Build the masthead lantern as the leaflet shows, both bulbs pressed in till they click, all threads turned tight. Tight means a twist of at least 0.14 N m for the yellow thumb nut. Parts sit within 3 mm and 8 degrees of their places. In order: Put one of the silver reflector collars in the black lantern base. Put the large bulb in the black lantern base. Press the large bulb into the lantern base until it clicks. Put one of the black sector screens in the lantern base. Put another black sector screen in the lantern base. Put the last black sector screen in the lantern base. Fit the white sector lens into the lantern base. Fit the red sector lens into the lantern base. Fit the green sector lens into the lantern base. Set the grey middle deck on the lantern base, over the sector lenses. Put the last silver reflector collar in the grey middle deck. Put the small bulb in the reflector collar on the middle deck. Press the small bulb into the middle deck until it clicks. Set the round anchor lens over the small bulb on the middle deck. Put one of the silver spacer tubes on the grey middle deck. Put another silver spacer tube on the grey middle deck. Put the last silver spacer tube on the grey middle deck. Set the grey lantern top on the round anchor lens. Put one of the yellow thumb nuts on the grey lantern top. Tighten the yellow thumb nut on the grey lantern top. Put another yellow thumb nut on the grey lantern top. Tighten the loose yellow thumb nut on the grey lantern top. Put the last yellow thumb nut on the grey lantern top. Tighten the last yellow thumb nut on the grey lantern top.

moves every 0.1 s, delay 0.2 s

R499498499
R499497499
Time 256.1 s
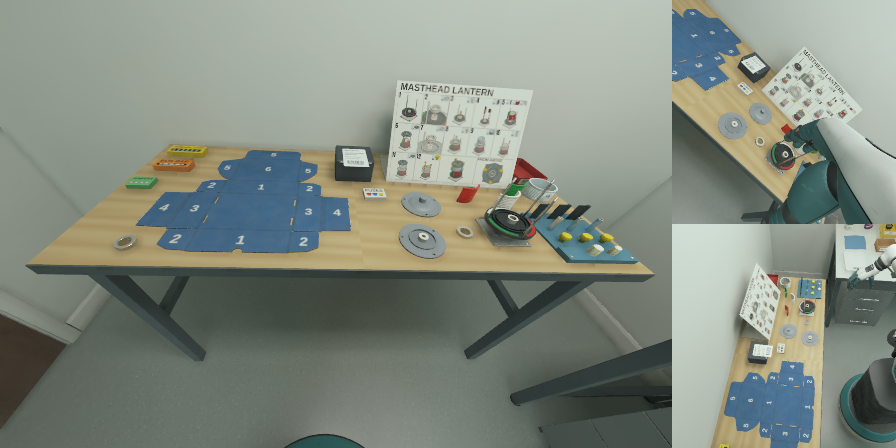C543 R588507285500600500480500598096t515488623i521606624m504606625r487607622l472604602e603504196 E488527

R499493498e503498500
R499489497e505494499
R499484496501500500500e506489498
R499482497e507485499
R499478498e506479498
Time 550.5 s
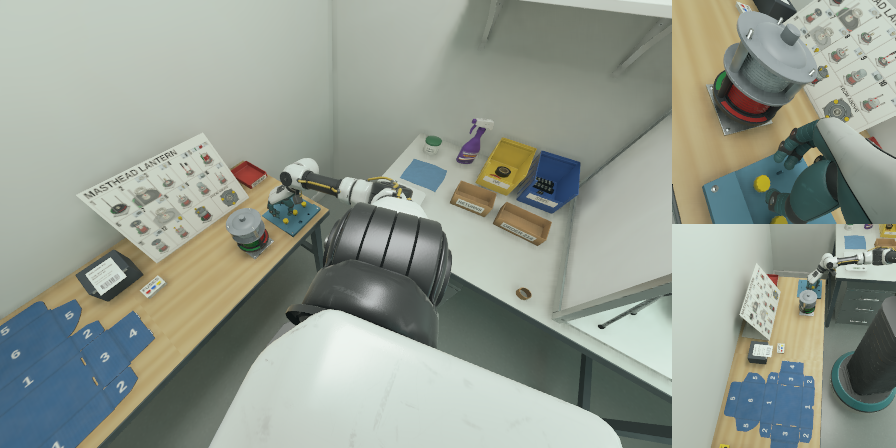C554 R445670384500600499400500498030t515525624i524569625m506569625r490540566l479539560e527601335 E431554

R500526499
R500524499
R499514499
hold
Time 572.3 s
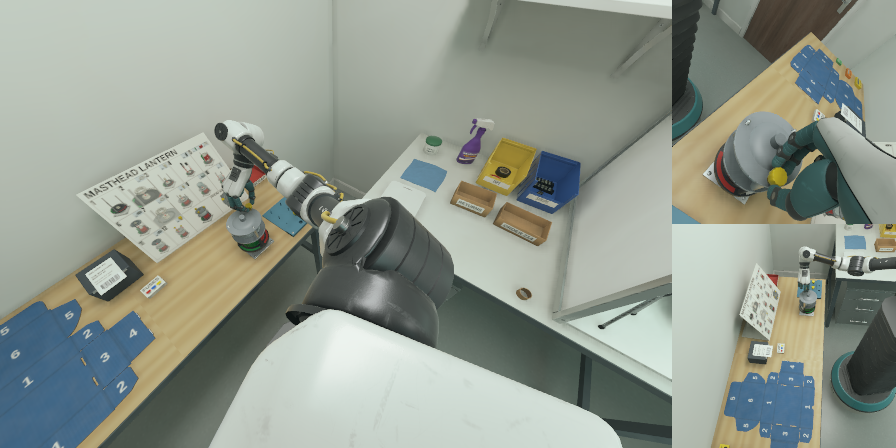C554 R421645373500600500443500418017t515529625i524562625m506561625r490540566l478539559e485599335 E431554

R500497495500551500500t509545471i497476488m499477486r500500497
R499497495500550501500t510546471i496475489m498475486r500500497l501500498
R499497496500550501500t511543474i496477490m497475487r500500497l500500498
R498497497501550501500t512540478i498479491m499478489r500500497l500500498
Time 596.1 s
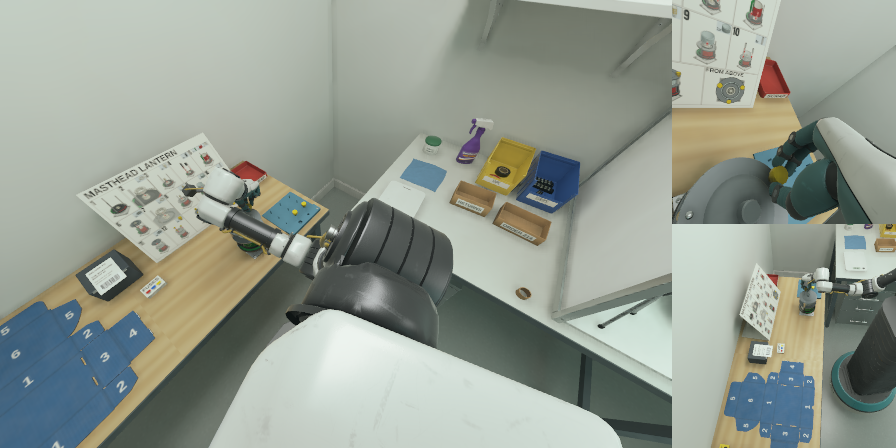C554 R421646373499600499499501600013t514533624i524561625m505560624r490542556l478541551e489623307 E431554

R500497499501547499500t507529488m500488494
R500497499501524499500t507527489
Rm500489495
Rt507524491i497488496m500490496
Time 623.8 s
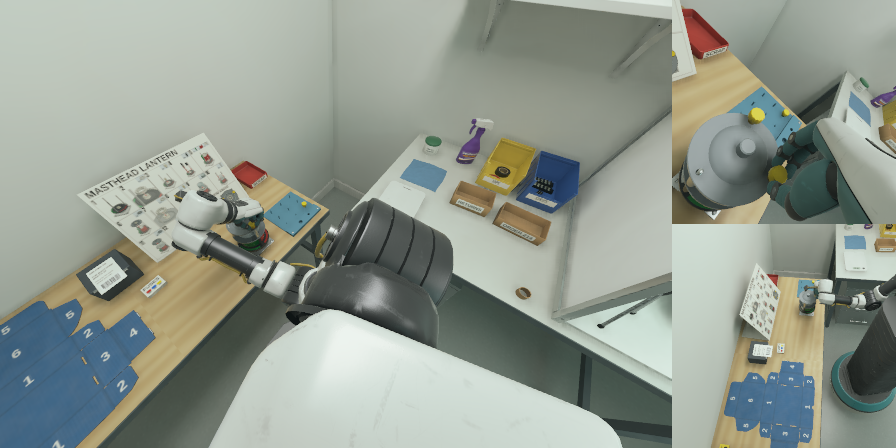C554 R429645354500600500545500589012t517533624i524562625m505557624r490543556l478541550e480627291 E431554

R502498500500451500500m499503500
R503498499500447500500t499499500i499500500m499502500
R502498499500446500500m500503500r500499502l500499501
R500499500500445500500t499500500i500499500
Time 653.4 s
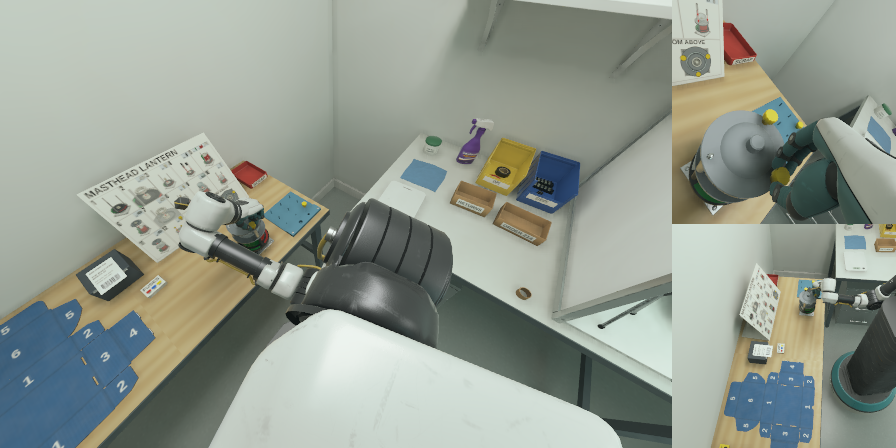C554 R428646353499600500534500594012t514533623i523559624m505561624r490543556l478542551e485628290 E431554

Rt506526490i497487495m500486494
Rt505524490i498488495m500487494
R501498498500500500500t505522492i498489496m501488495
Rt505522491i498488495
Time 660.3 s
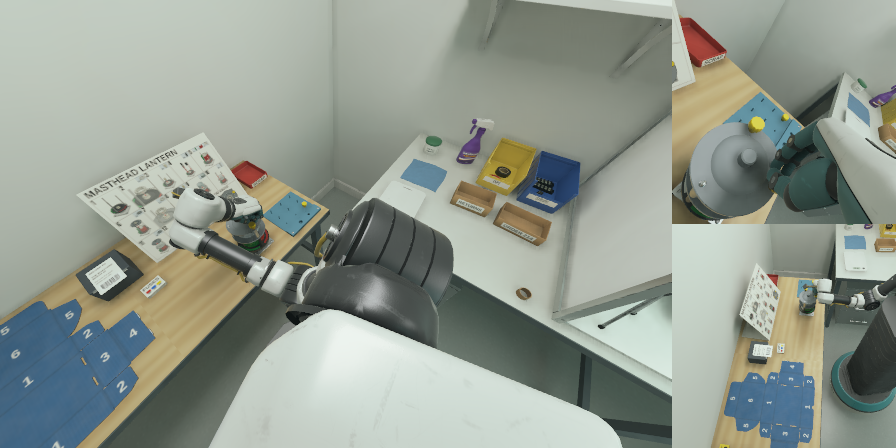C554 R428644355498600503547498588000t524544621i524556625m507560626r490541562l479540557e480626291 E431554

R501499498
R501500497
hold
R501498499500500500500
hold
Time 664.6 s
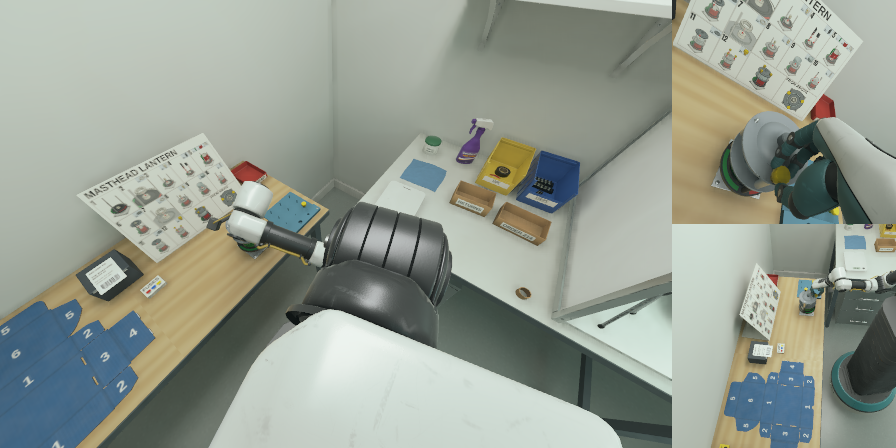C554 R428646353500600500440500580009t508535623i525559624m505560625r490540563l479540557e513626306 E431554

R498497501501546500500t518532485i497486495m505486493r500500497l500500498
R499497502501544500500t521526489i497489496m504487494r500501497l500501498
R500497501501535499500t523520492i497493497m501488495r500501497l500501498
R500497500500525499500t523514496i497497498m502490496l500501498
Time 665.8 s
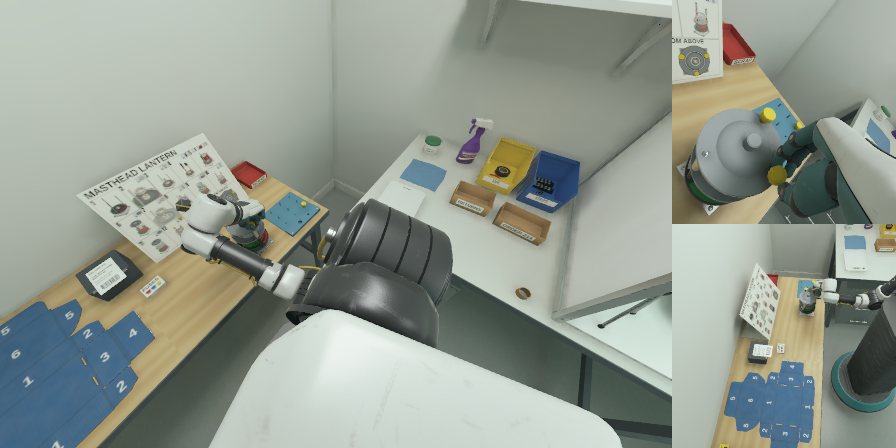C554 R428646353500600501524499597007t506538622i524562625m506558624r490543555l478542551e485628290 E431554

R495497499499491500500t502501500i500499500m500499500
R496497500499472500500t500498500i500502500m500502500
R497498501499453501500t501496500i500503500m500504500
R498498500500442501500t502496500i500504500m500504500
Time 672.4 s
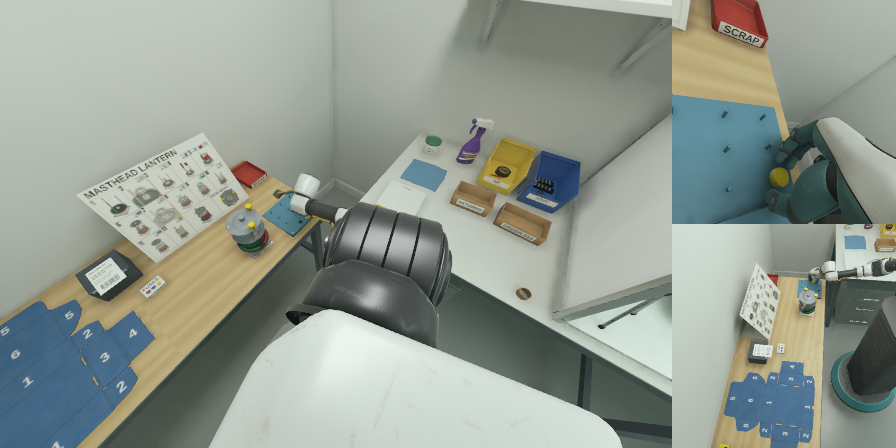C554 R462681406500600500472500596030t515524624i524569625m506570625r490540566l478539560e522613324 E431554

hold
R501497498
hold
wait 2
Rt500504500i500496500m500495500
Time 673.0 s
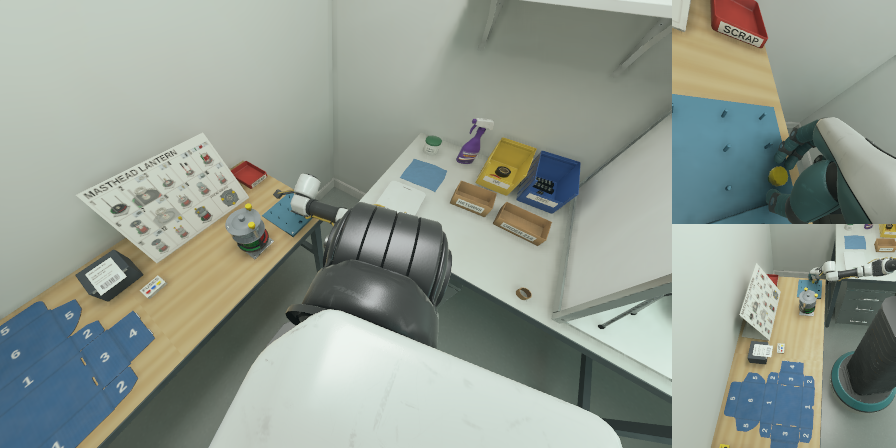C554 R462681406500600500472500596030t515524624i524569625m506570625r490540566l478539560e523613324 E431554

hold
Rt500504500i500495500m500495500
Rt500504500i500495500m500495500
Ri500495500m500495500
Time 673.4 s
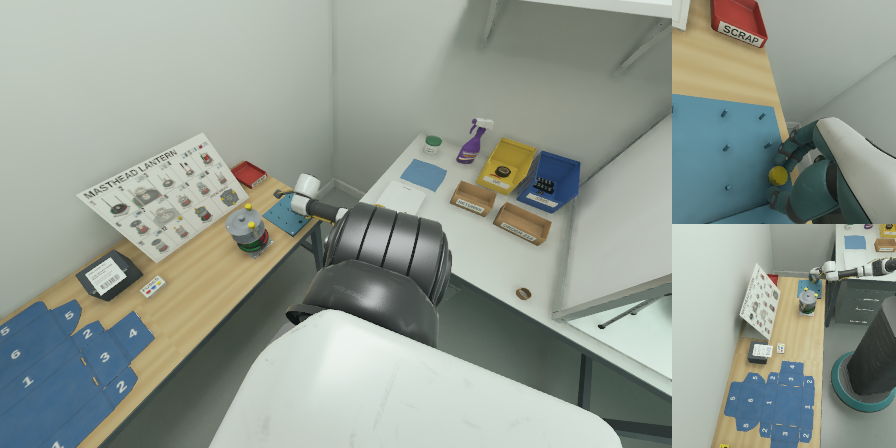C554 R462681406500600500472500596023t515527624i524565625m506565625r490540566l478539560e523613324 E431554

Rt500503500i500495500m500495500
Rt500499500i500499500m500499500
Rt501505499i499498499m500498499l501500499
Rt501511497i499495498m500496498r500500497l501500497
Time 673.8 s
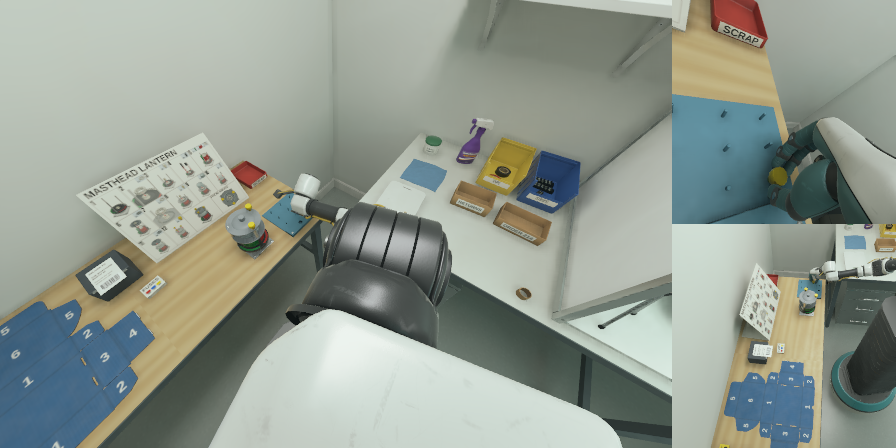C554 R462681406500600500472500596017t515530624i524561626m506561626r490540566l478539560e523613324 E431554

Rt502515496i498493498m500494497
R500496499t501513496r500500497l501500497
R500488499t501513496i499492498m500493497r500500497l501501497
R500476499
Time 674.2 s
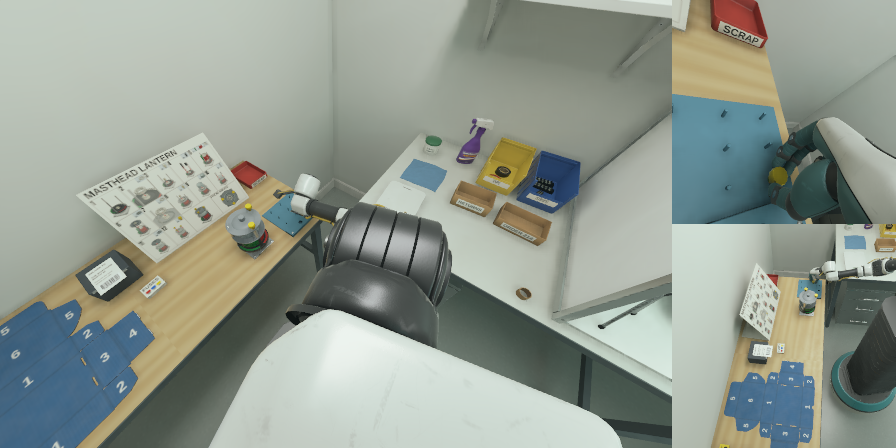C554 R462681406500600500472500596014t515531624i524561625m506560625r490540563l479539557e523613324 E431554

R497461496500497500500r500500497l500500498
R493449492500492500500r500500497l500500498
R483444483500481500500
R474447475500471500500
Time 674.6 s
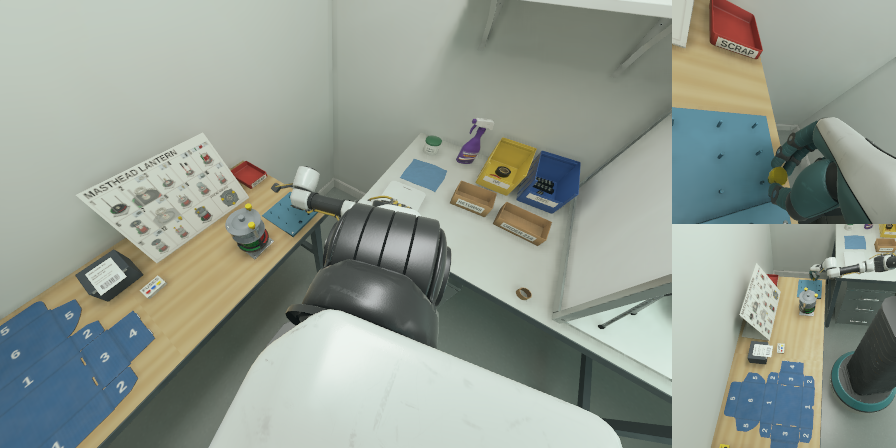C554 R461670405500600501470500595014t515531624i524560626m507560625r490540560l479540554e528609327 E431554

R467455468499464500500t502513496r500501498l500501499
R464463465499460500500
R463470464499459500500
R462474464500458500500r499501499l500501499
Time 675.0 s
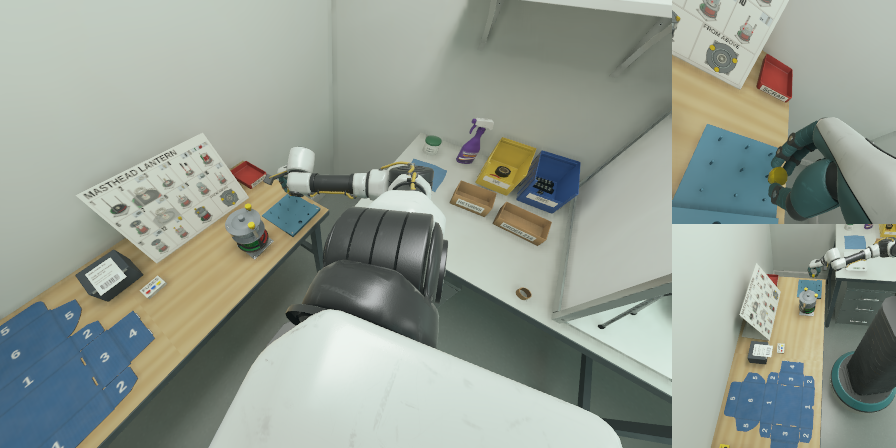C554 R451651396500600501435500576014t515531624i524560626m507560625r490541557l479540552e537591338 E431554

R462478464500458500500
R462480464499458501500
R462482464499459501500r500502499
R462482465499459501500
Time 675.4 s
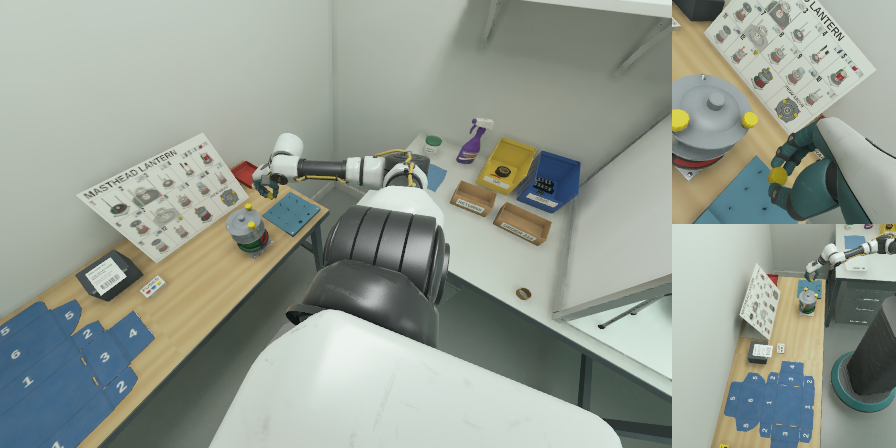C554 R437642382501600501404501530014t515531624i524560626m507560625r490542556l478541551e534586342 E431554

R462483464500458500500
R462483464500458500500
R464486465500459500500
R466490467500461500500
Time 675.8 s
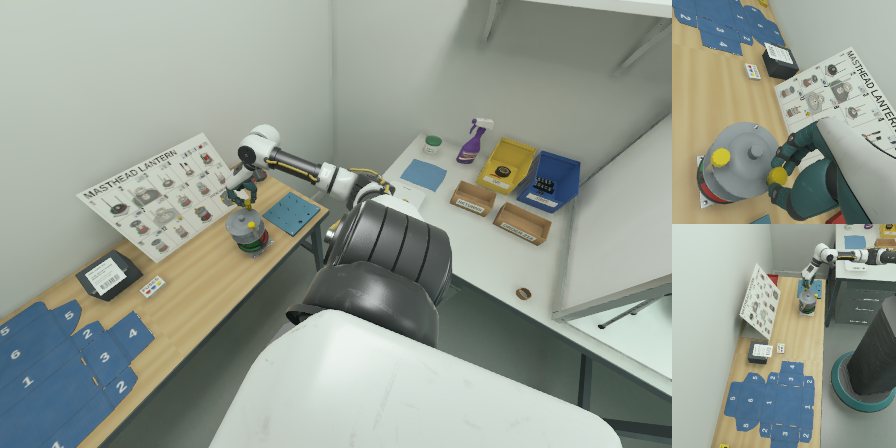C554 R422636368500600500404500474014t515531624i524560626m507560625r490543556l478542551e516599338 E431554

R472499472500468500500
R479509478500476500500
R490519487500486500500
R497523495
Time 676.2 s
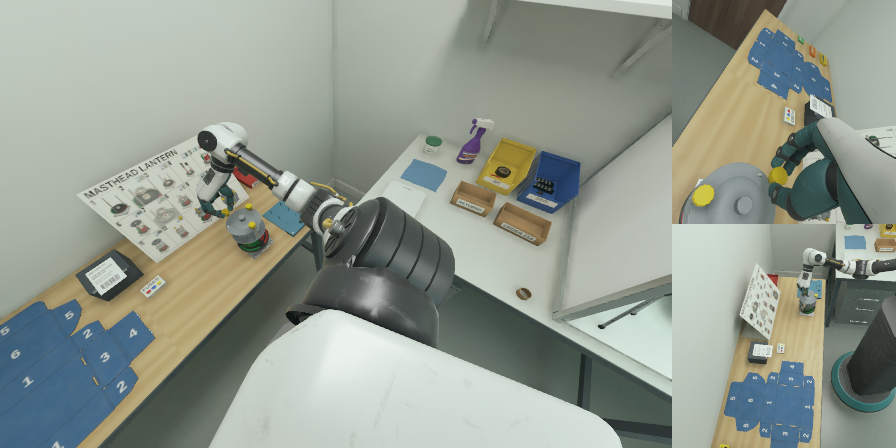C554 R410634356500600500427499432014t515531624i524560626m507560625r490543556l478542551e490605331 E431554

R501516499501499500500
R501506499
hold
hold
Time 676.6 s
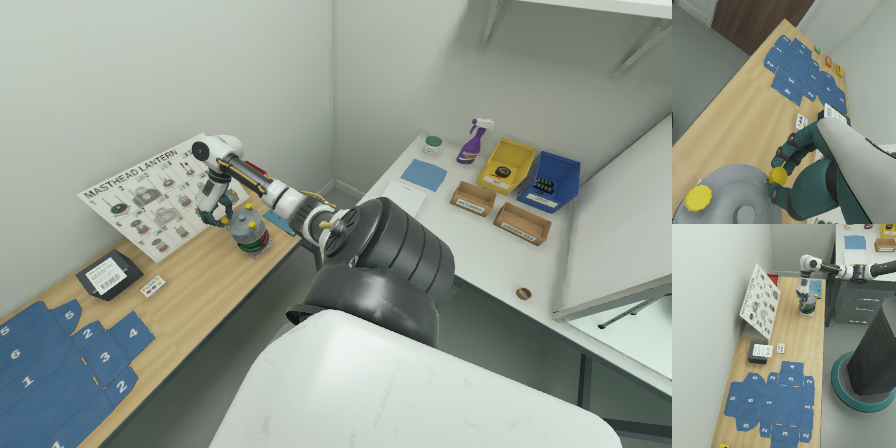C554 R408641354500600500434500425014t515531624i524560626m507560625r490543556l478542551e483607327 E431554

hold
R500498499500500499500t503513496
R500498499499500499500
R500499499498500499500
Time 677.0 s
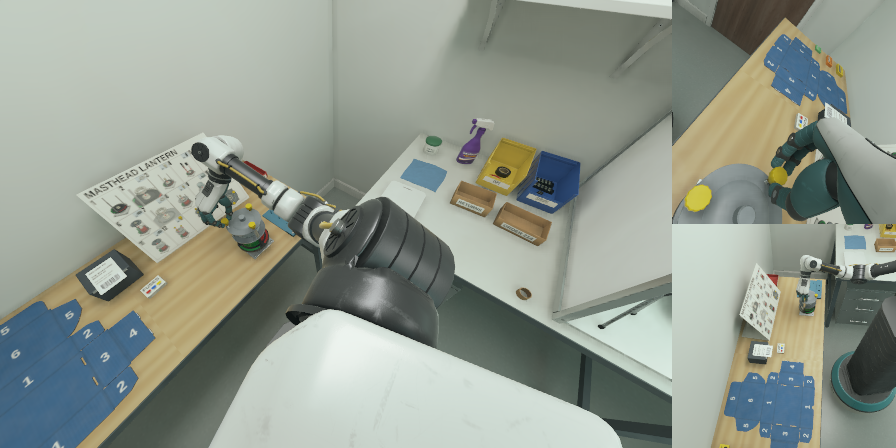C554 R408642354500600500433500425014t515531624i524560626m507560625r490543556l478542551e483607327 E431554

R500501499
R501503499
R501505499
R501505498
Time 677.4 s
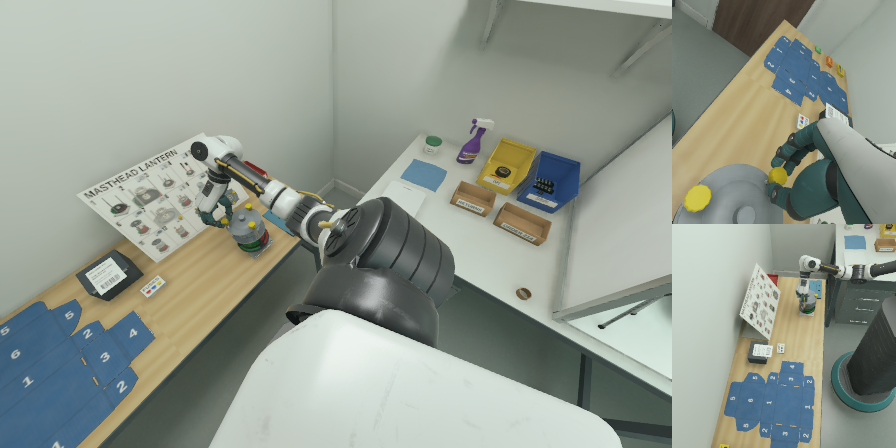C554 R407642354501600498433499425014t516531624i525561626m507560625r490543556l478542551e481607327 E431554

R500503498
hold
R501499498
hold
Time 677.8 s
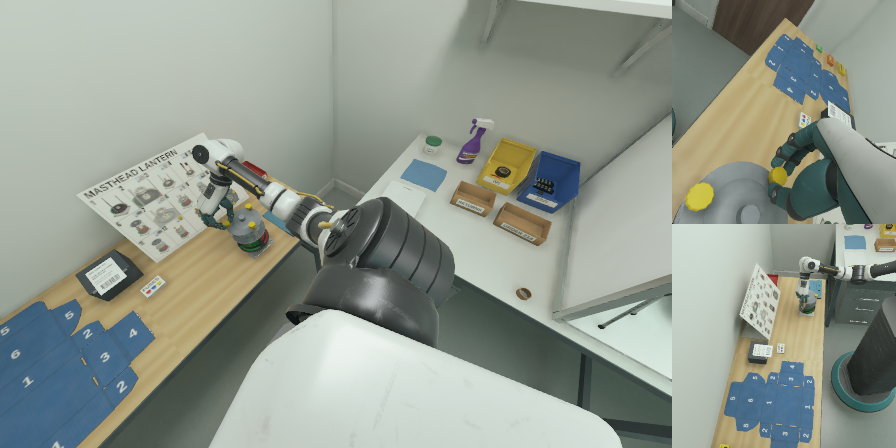C554 R408645354501600498433499425014t515531624i524560626m507560625r490543556l478542551e481607326 E431554

hold
R501499499500503500500t502516495i498491497m499493497
R501499499500509499500t503519494i498490496m499491497
R501499499501525499500t503520493m499491496
R501499499501542499500i498489496
R501499498501552499500
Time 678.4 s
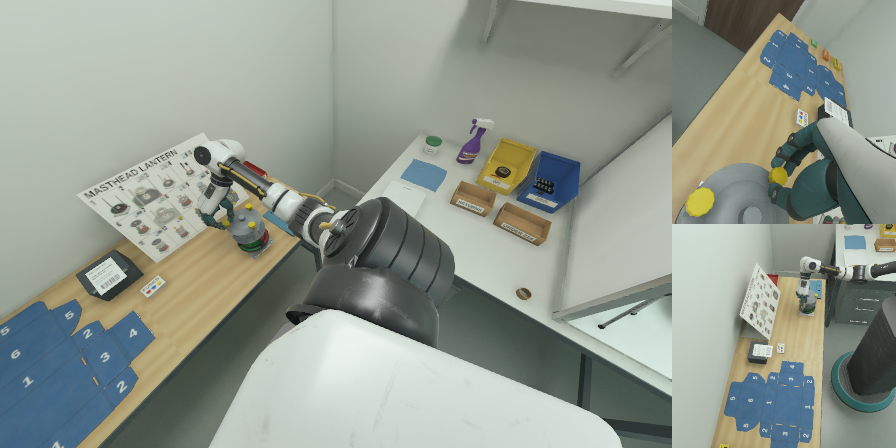C554 R408645354502600498427500431013t515531624i524560625m506560625r490543556l478542551e483608326 E431554

R501499498501555499500t503520493i497489496
R500499498501555499500
R500499498502555500500t504519494
R500499498502555499500i498490497
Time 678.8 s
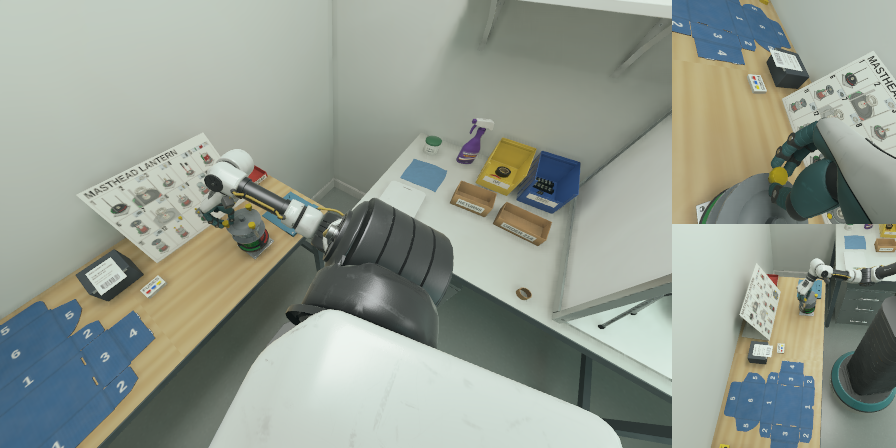C554 R408645354502600498400502493013t515532624i524560625m506560625r490543556l478542551e495616322 E431554

R500499498502556499500t504518494m500492497
R500499498501555499500t503517495
R500499498501555499500t503516495i498491497m500493497
R499499498501556498500t503514496i498492497m499493497
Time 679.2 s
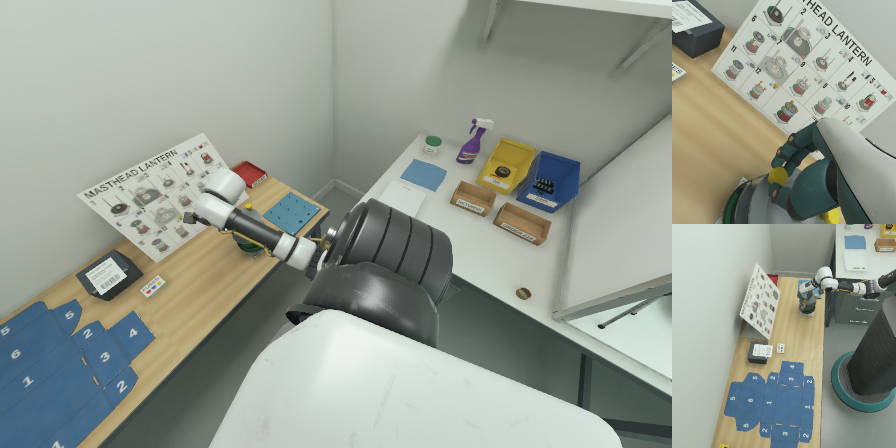C554 R408645355501600498423502563013t515532624i524560625m506560625r490543556l478542551e492625306 E431554

R499499498501555498500t503513497m499494498
R499499498501556498500t503512497i499493498m500495498
R500499498501556498500
R499499498501556498500i499494498
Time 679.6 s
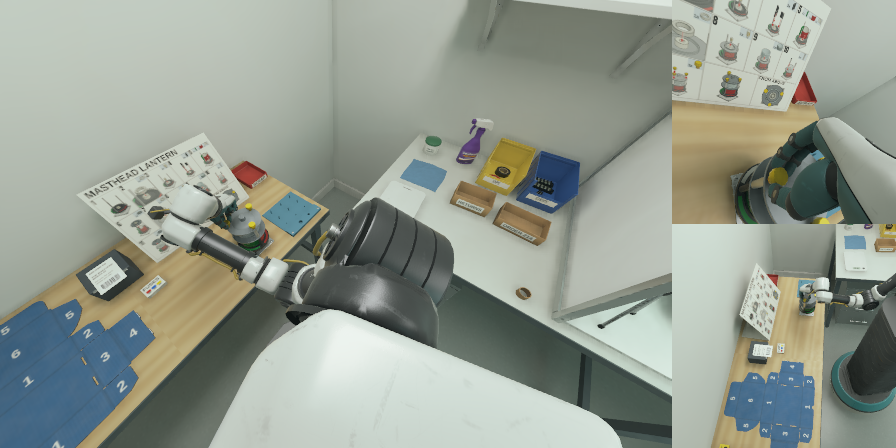C554 R408645355501600497486503599014t514531624i524560625m506560625r490543556l478542551e476625292 E431554

R499499498501552498500t503510497m500495498
R499499498501534498500t503509498i499495499m499496499
R499498498501515499500
Rt503511497i499494498m500494498
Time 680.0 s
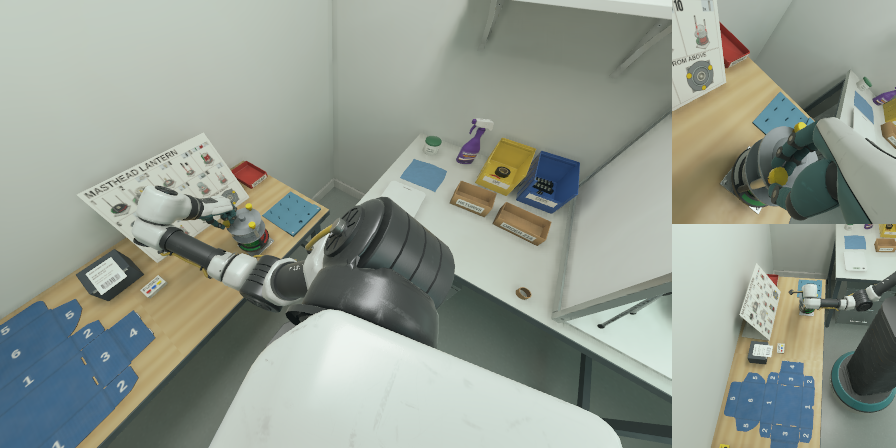C554 R408645355501600498555501584014t514531624i524560625m506560625r490543556l478542551e461616292 E431554

R500499498t503509498m500495498
Rt503507498i499495498m500496498
R500499498500498501500t502503499i499498499m500498499
R500498498501495501500t500501500i500500501m500500501
R501499498502484502500t500498500i500502500m500502500
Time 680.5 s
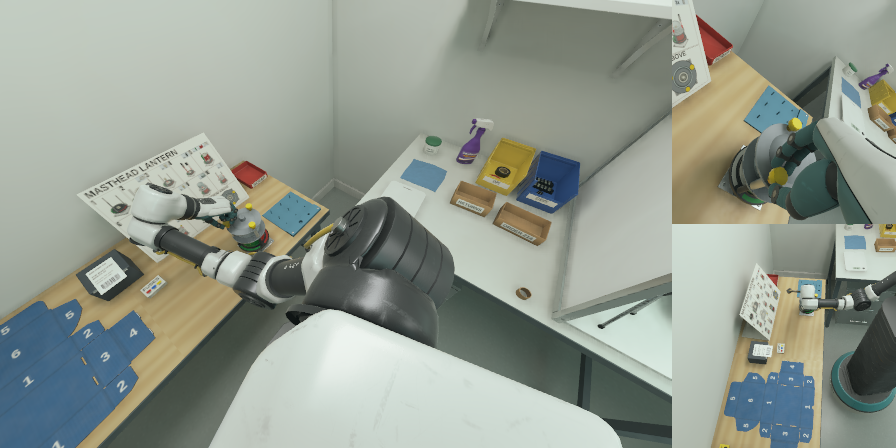C554 R408645355502600499560500580014t514531624i524560625m506560626r490543556l478542551e458613293 E431554

R502499498501466501500t500496500i500504500m500504500
R503499499500452501500t500496500
R503498500500446500500t500499500
R502498501501447500500i500502500m500502500r500498502l500499501
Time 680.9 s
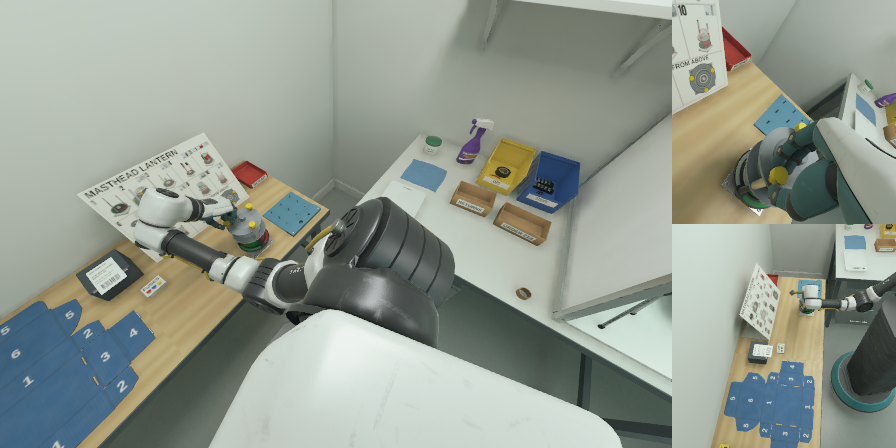C554 R408645354500600500540500591019t514529624i524564626m506563626r490543556l478542551e464618290 E431554

R500498500501447500500i500501500r500499504l500499503
R500498500500446500500r500497504l501497504
R500498500500445500500t501500500m500500499r500499506l501499505
R500498500500446501500r500499503
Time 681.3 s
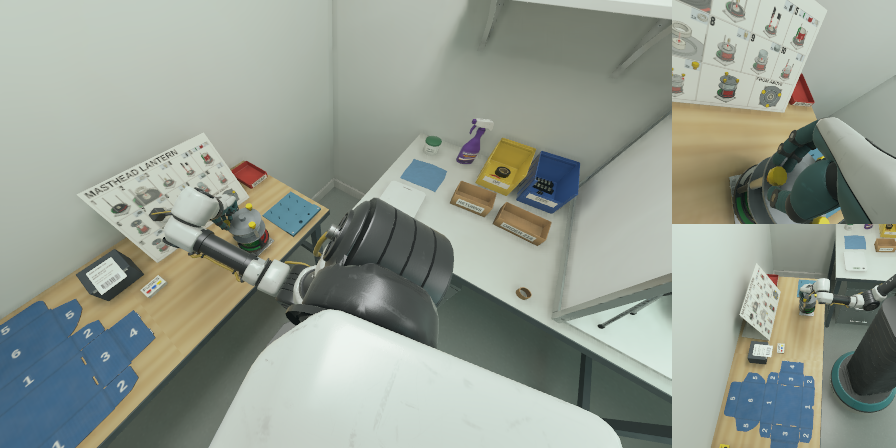C554 R408645355500600500469500595024t514528624i524566626m506566626r490542558l478541552e479626292 E431554

R499498499500445501500r500500502l500500503
R499498499499446500500r500500502
R499498499499446500500l500500502
R499498499499447500500r500500502
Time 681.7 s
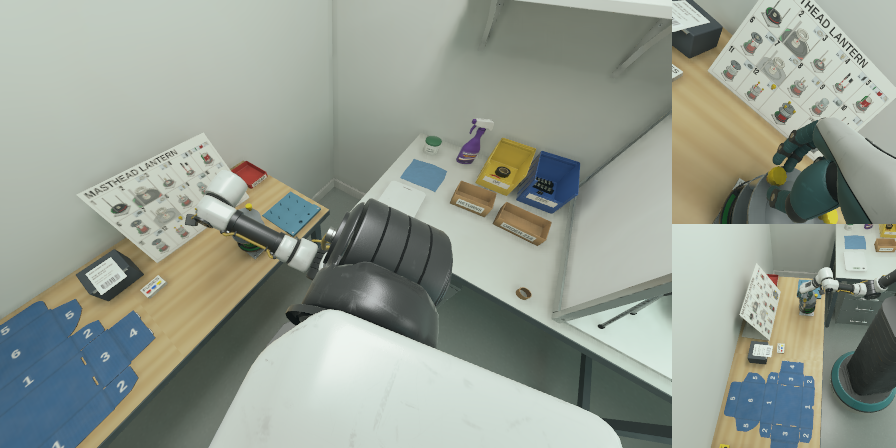C554 R408645355500600501412500548023t515528624i524566626m506566625r490540563l479539557e494624307 E431554

R499499499499446500500r500500502
R499498500500446500500
R499498500499445500500
R500498499499446500500
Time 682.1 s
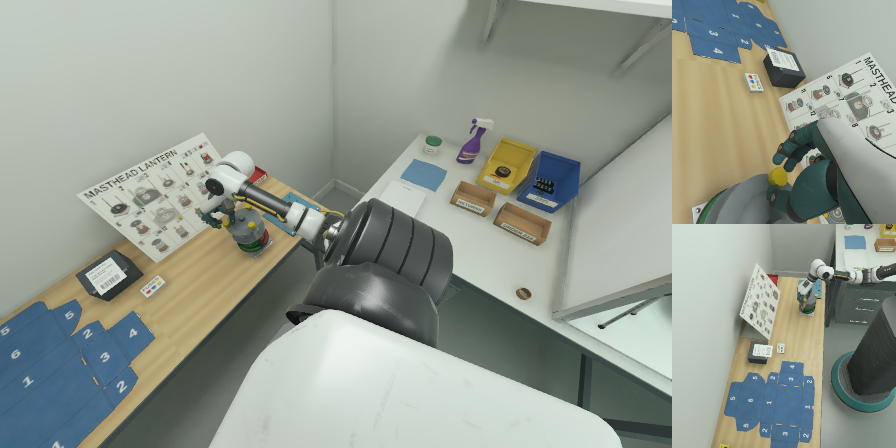C554 R407645354500600501403501476024t515528624i524566626m506566625r490540565l478539559e495615322 E431554

R501498497499445500500
R502497496500456500500
R502496496500476500500
hold
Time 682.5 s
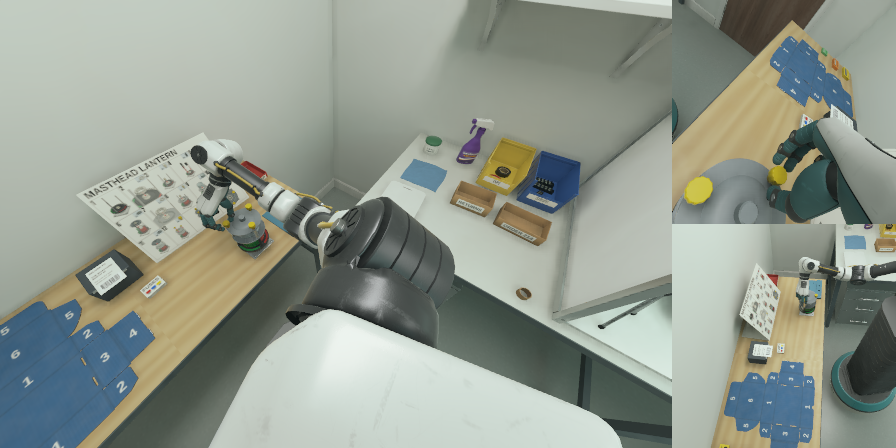C554 R407645355500600500445500417024t515528624i524566626m506566625r490540566l478539559e477606326 E431554

hold
hold
hold
hold
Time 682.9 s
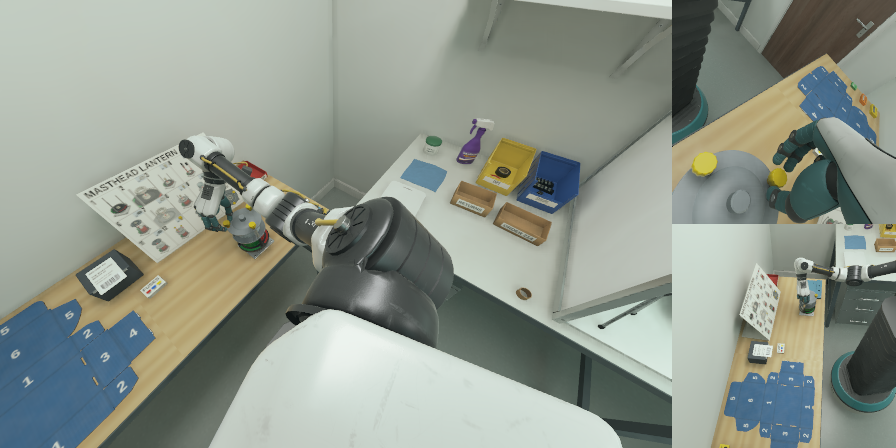C554 R408645354500600500464500407024t515527624i524566626m506566625r490540566l478539559e472603325 E431554

R500499499500503500500t500505500i499494499m500496500
R500499499500509500500
R502499499501525500500t499500500m500496500
R503499498501542500500t501511497i499496499m500497499
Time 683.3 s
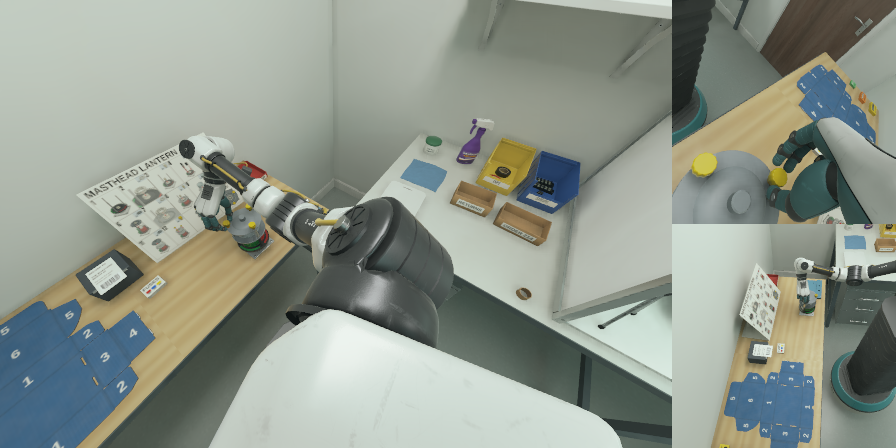C554 R408645354500600500461500408020t515529625i524563625m506564625r490540566l478539559e472603325 E431554

R503498497500551500500t504531487i498486495m500488494r500500497l501500498
R501498497500554501500t507545475i497478490m499480489
R499498496500555501500t508543475i496477489m499479488r500500497l501500497
R499497496500555501500t508541477i494479490m499478488r500500497
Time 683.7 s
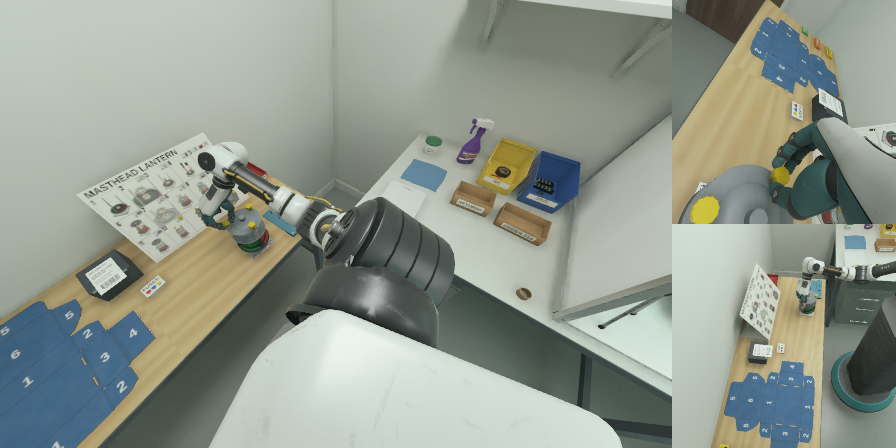C554 R408645354501600500418501443013t514533623i524560625m506562625r490540564l479539558e487610325 E431554

R497497497500554501500t506536482i493490496m501482491r500500497l501500498
R495497498501554501500t503527487i494497499m504485493r500500497l500500498
R494497499501555500500t500518492i495500500m504488495r500500497l500500498
R494497501501556500500t500509497i497501501m504489496l500500498
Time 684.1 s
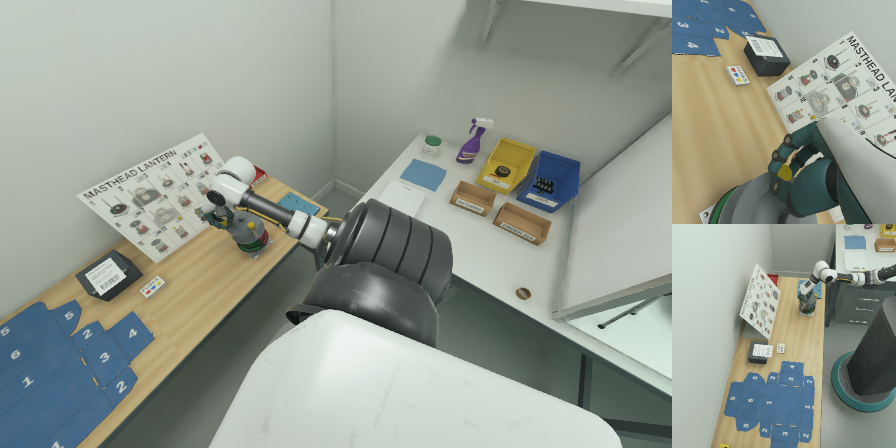C554 R408645353500600499401500513004t517538623i526552622m501563625r490540561l479539555e498619317 E431554

R494497503501555500500t502504499i498504502m503489497r500501497l500501498
R496497504501555499500t504503499i499507502m503491497l500501498
R498497505501555499500t505502500i500510503m502492498
R500497505501555499500t502500500i501511503m502493498r499502500l500501499
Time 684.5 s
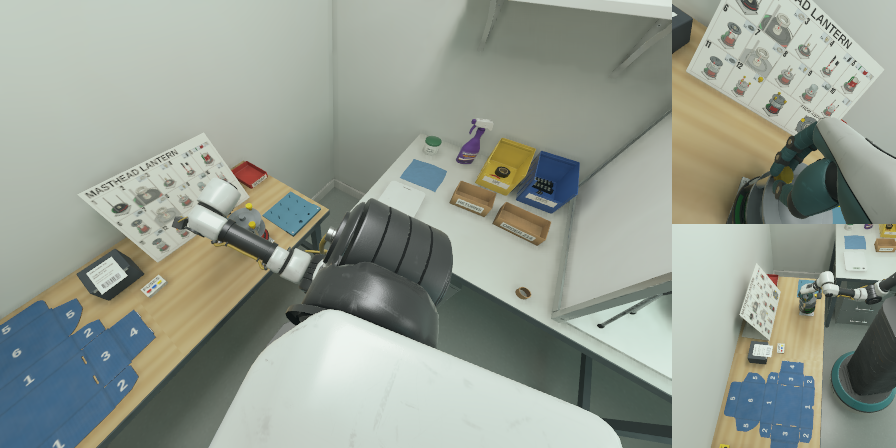C554 R407645354499600499437500578008t512536623i523550623m504567626r490541557l479540553e489627300 E431554

R502498503500555499500t499504499i500506502m500487495l500501500
R502498500500555499500i500497499m500490496
R502498499500554499500t498514496i499493498m499491496r500501499
R502498498500550499500t498511497i500496499m499493497l500500499
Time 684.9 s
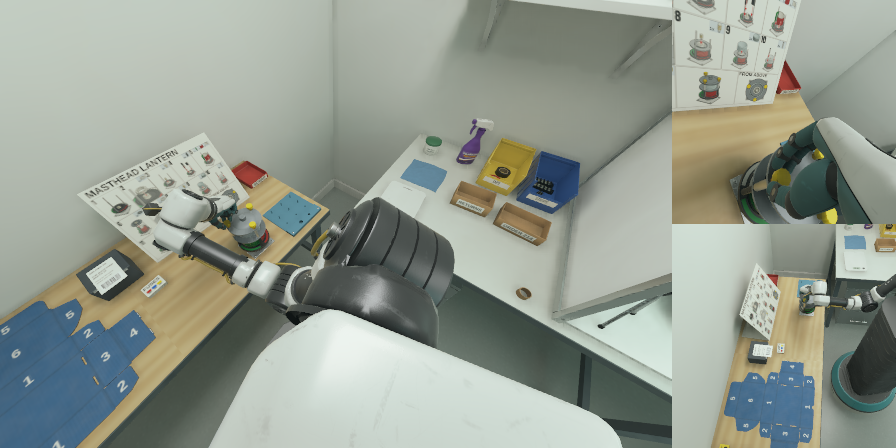C554 R407645355499600499507501600014t517532624i523560625m507562625r490542557l478541552e473623290 E431554

R503497497501533499500t498511497i499497499
Rt498512496i499496498m500492496
R503498497500503500500t499513496
Rt498514496i499495498m500491496
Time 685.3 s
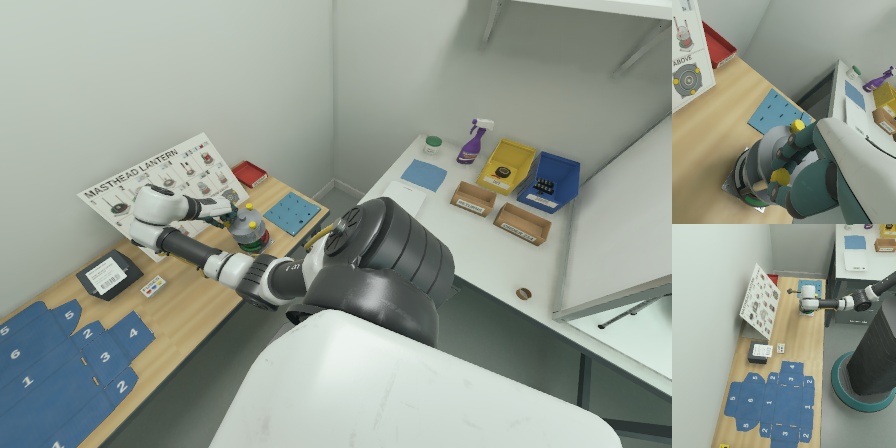C554 R408645355500600501560499580013t516532624i523559625m506562625r490543556l478541551e460615292 E431554

Rt499517494i499493498m499490495
R501498498500500500500t498519493i499492497m499489495
hold
hold
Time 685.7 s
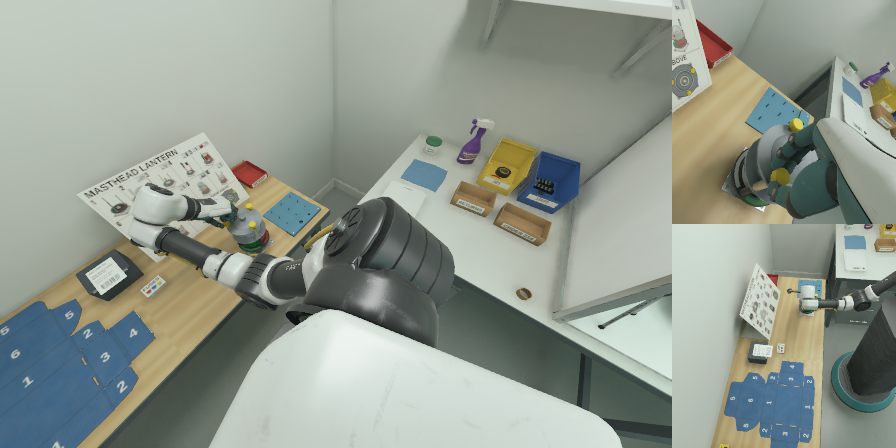C554 R408645355500600501561500580013t517533624i524559625m507562625r490543556l478541551e459614292 E431554

R501497498500499500500i498493498
R502498498500498500500t499511496i499496498m500493497
R502498497500495500500t500502500i500499500m500499500
R502498497499486500500t500498500i500502500m500502500
R503498497499469500500t499497500i500503500m500504500
